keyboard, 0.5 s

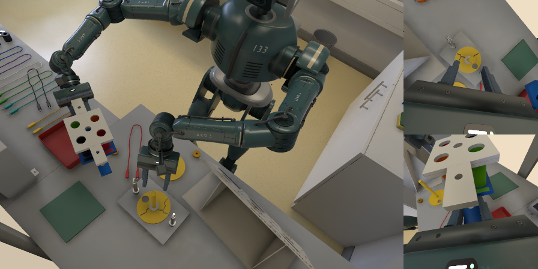R -281 758 501, 43 50 -75, -87 0 -50, 32. L -33 764 301, -7 91 -40, -99 -1 13, 52. Base. Camera 941, 12 83 54, 99 -14 0

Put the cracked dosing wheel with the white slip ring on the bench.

R> x32 L> a2 f46 s24
